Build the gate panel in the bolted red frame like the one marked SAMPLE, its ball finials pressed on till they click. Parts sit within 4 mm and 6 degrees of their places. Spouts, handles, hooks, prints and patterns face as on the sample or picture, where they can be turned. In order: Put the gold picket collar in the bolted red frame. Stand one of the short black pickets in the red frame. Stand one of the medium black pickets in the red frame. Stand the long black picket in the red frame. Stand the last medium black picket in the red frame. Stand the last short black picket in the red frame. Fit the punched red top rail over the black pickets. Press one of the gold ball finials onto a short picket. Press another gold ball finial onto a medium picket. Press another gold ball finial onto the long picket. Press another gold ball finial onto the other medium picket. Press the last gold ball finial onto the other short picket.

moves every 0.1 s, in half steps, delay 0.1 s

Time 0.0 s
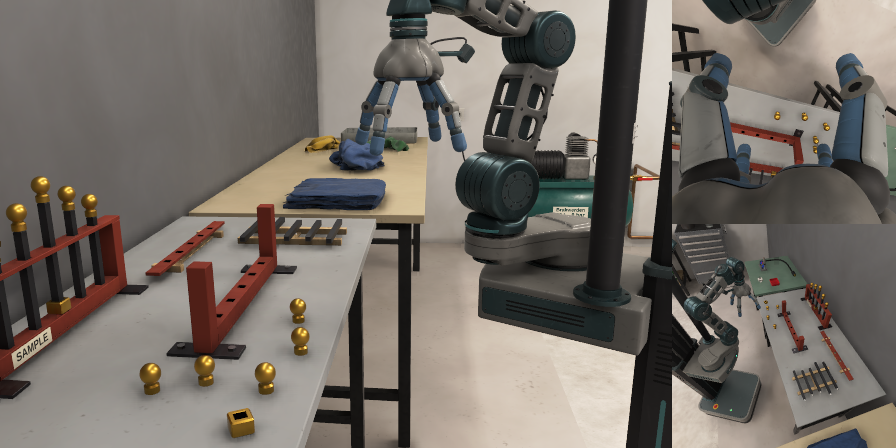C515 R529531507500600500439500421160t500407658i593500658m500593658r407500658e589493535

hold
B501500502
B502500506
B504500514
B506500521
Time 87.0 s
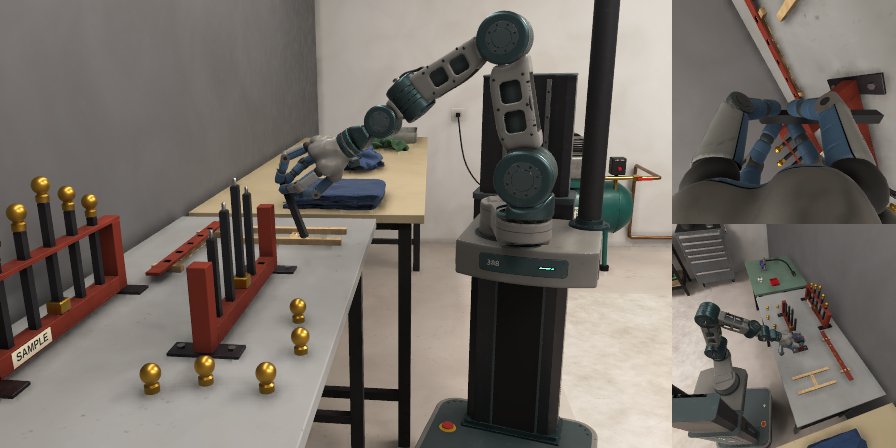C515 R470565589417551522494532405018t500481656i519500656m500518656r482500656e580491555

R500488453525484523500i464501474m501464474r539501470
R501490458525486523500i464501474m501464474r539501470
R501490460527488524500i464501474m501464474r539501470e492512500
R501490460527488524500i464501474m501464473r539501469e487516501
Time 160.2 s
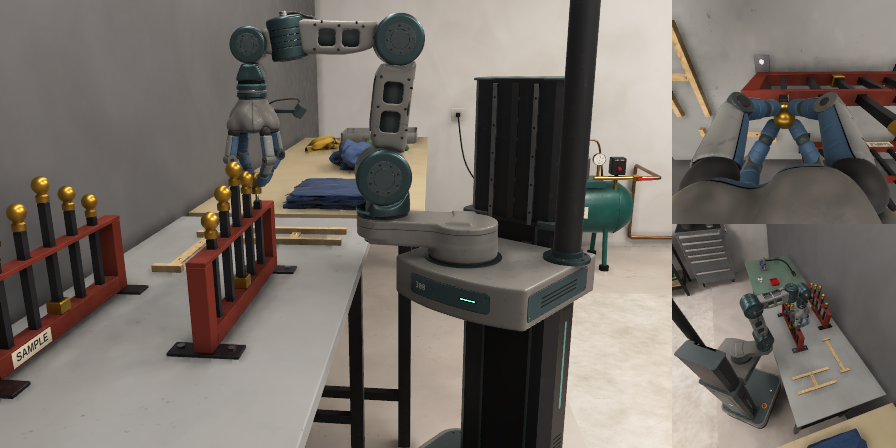C515 R457557563499600500419499441021t500481656i520500657m500522657r479500657e530490563

R500502500
hold
R500500500t500526484i459499470m501460471r539499472
Ri459499470m501460471r539499472
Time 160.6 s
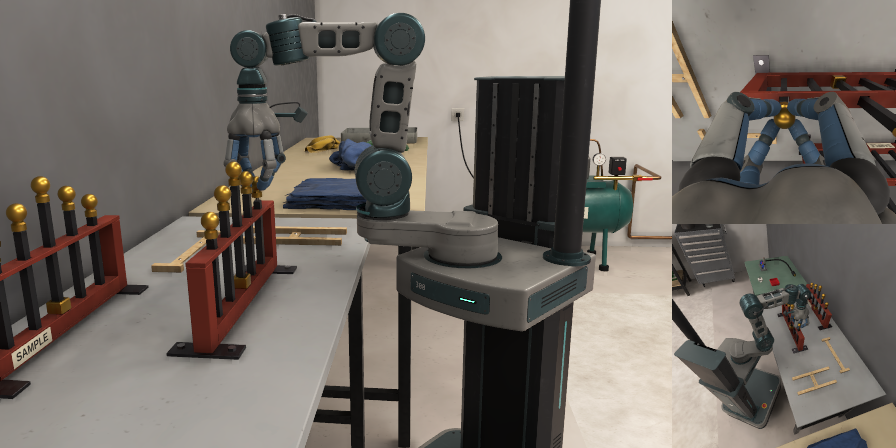C515 R457558563499600500419499441021t500481656i520500657m500522657r479500657e530490563

R500508500i459499470m501460471r539499472
R500516500i459499470m501460471r539499472
R500520500i459499470m501460471r539499472
R500520500i459499470m501460471r539499472
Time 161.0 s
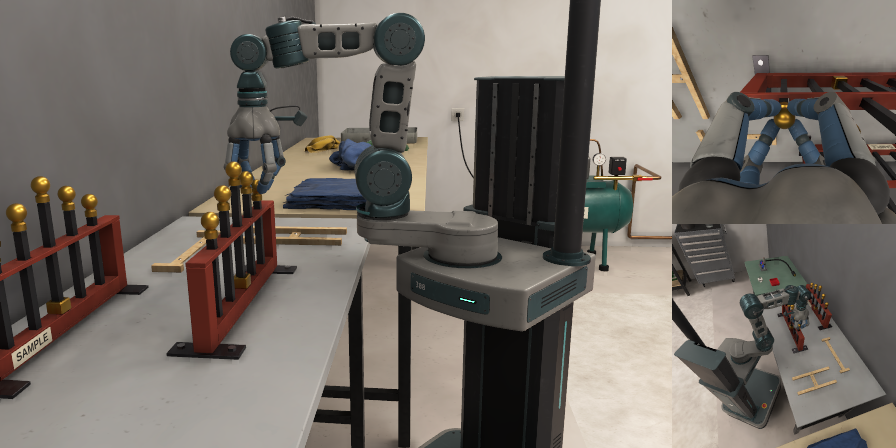C515 R457560563499600500419499441021t500481656i520500657m500522657r479500657e530490563

R500526500i460499470m501460471r539499472
R500530500t500527483
R500532500
R499534499
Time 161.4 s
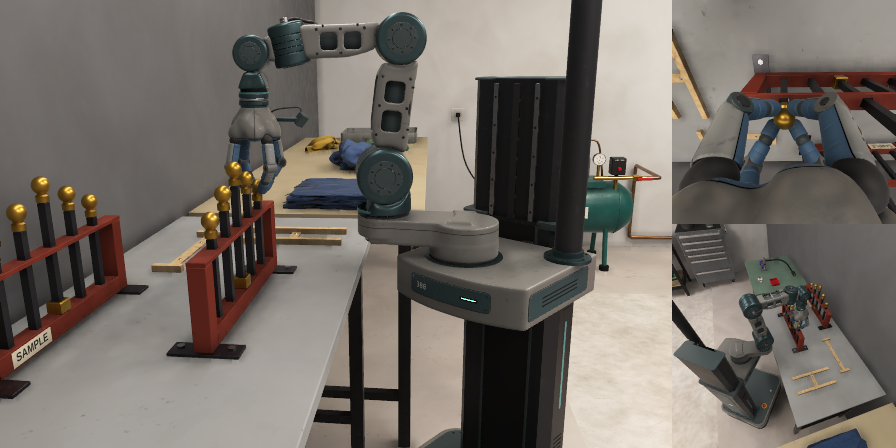C515 R457560563498600500419498441021t500481656i519500656m500521657r479500656e530490563

hold
hold
R500524500t500514493i478500488m500478488r522500488
R500514500t500500501i500500501m500501500r499500500
R500508500t500498500i502500500m500502500r498500500
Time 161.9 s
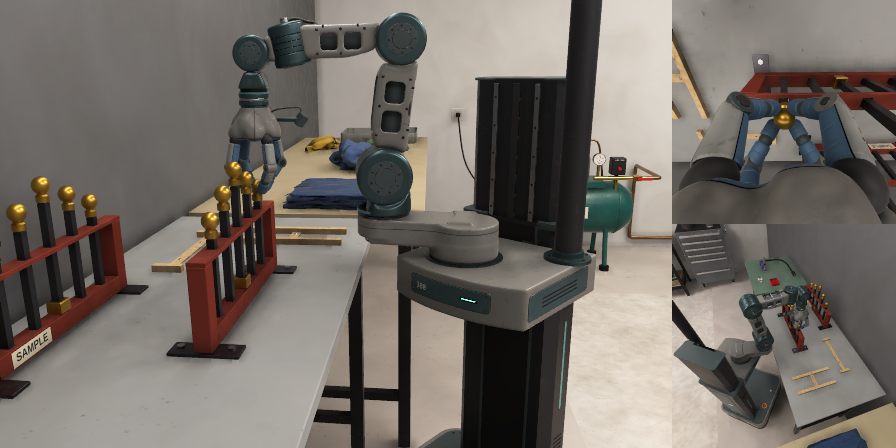C515 R457560563498600500419498441022t500481656i520500657m500522657r479500656e530490563

R499502499t500496500i504500500m500504500r496500500
Rt500489500i511500500m500510500r490500500
R500496500t500484500i516500500m500514500r485500500
Rt500488500i512500500m500510500r489500500
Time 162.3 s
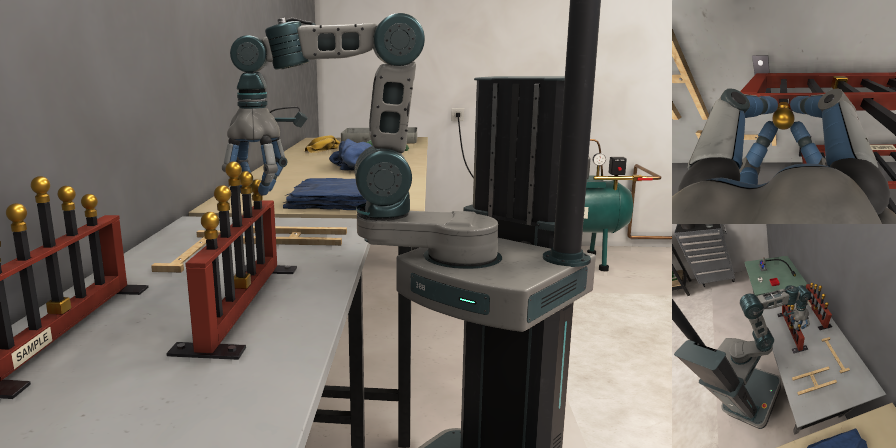C515 R457560563499600500419499441038t500472657i528500657m500529657r471500657e530491563

Rt500494500
R500498500t500498501r499500501
R500484500
R500468500
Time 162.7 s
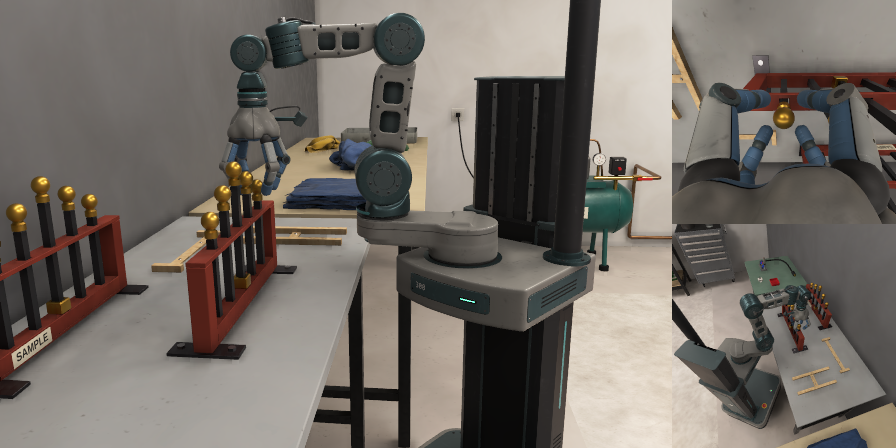C515 R457560563499600500419499441055t500463657i537500657m500537657r463500657e530490563

R504450502
R511444503
R528454507
R545474507e538506514
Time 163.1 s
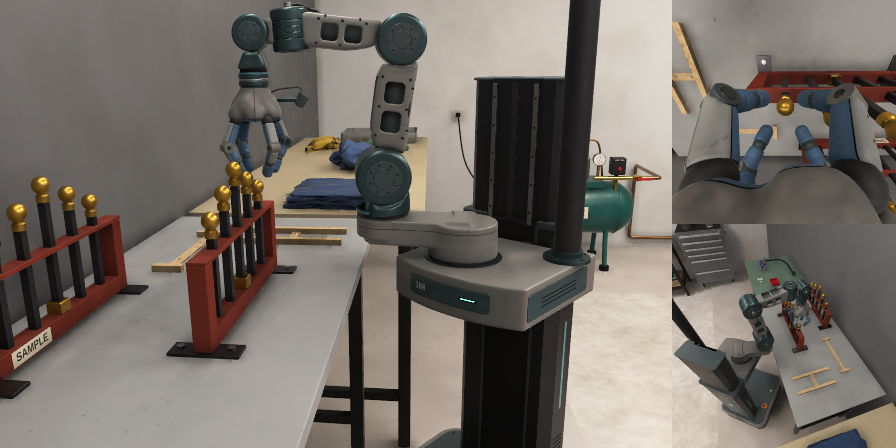C515 R459549564499600500419499441055t500463657i537500657m500537657r463500658e531491563

R552490503e547508538
R551498496e544508541
R547502492e542510527
R546502487
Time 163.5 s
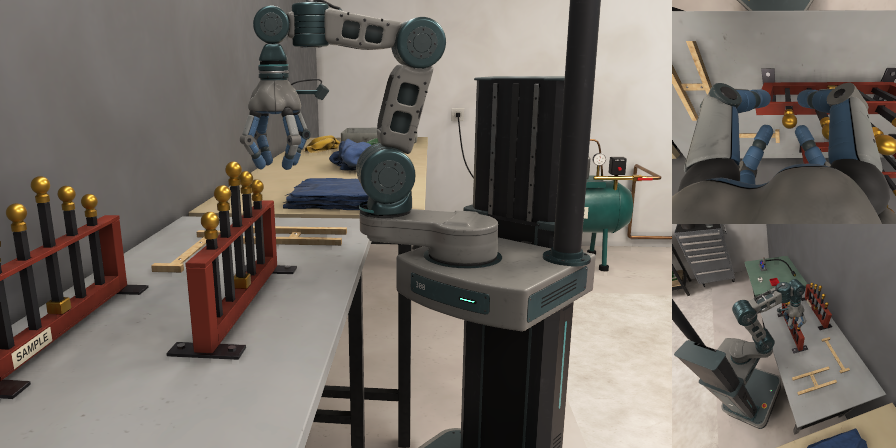C515 R468547564499600500419499441055t500463657i537500657m500537657r463500658e540492568

R556502484
R569504480
R566504480
R549504485
